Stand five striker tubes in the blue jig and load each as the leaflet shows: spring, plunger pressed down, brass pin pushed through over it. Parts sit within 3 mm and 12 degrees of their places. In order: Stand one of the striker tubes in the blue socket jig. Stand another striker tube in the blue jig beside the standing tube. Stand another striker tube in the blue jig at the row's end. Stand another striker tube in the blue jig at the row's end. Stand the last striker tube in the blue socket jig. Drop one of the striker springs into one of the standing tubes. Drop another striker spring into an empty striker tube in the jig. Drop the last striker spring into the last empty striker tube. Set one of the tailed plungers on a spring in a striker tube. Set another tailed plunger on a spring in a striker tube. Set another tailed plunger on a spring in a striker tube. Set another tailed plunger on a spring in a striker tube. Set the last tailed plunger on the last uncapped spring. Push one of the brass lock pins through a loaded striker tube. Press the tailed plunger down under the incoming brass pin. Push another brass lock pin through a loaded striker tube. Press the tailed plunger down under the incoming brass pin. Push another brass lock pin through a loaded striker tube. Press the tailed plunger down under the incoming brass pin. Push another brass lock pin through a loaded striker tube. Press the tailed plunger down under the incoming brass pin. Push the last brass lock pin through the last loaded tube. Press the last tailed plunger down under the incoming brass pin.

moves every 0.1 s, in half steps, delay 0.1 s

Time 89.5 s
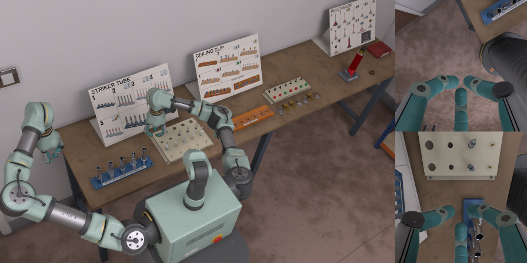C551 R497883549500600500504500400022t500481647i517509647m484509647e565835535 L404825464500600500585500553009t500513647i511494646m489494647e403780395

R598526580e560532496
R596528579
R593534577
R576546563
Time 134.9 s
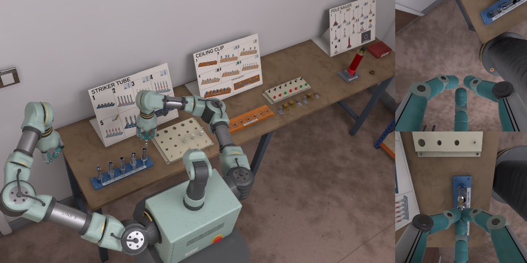C551 R483870529500600500503500400001t500491646i507504647m493504647e552823534 L404825464500600500585500553009t500513647i511494646m489494647e403780395

R391500425
R395500427
R399498432
R410500437
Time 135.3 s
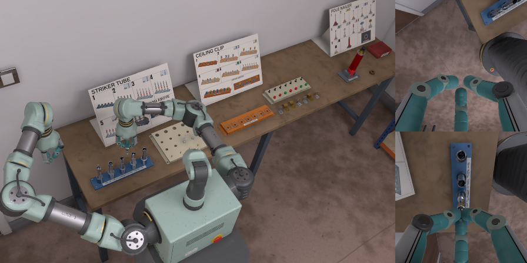C551 R463870516501600500503500400001t500491646i507504647m493504647e532821526 L403825464500600500585500553009t500513647i511494646m489494647e403780395

R433506452e425516447
R456510469e450522460
R481508485e475516479
R494502494
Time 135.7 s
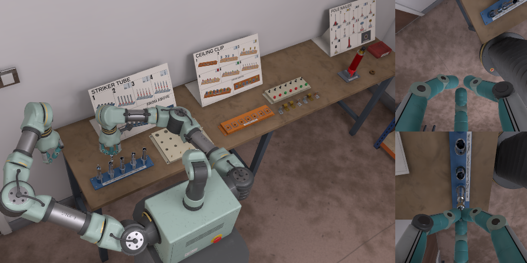C551 R450871507501600500503500400001t500491646i507504647m493504647e519823516 L403825464500600500585500553009t500513647i511494646m489494647e403780395

hold
hold
hold
R502498497
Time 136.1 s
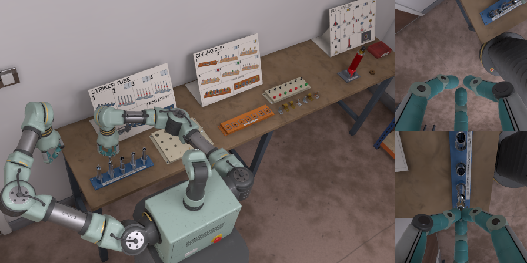C551 R448872507500600500503500400001t500491646i507504647m493504647e518823516 L404824464500600500585500553009t500513647i511494646m489494647e403780395

R502500497498500499500
R502502497
R503504499
R503506499
